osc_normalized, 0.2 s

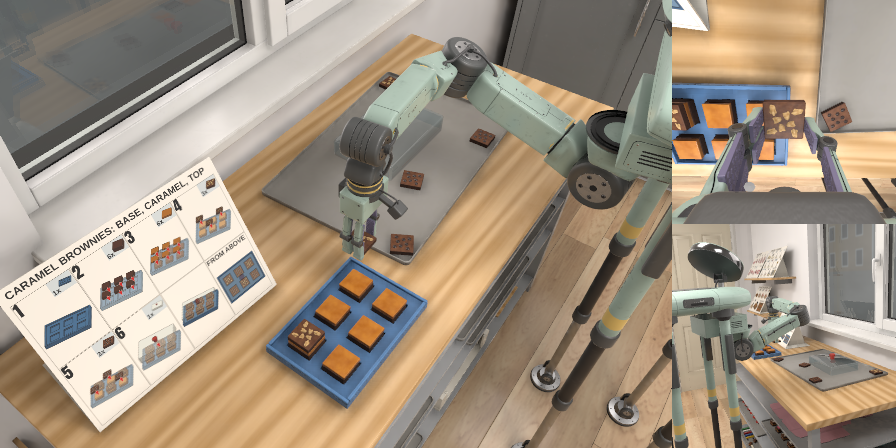R 617 304 115, 0 0 -100, -19 -98 0, 49. Base. Camera 340 1008 989, 29 -61 -74, -90 -43 0

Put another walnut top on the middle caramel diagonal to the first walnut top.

[-0.165, 0.303, -0.002, -0.005, 0.001, -0.008, 0.24, 0.000, 0.000, 0.000]
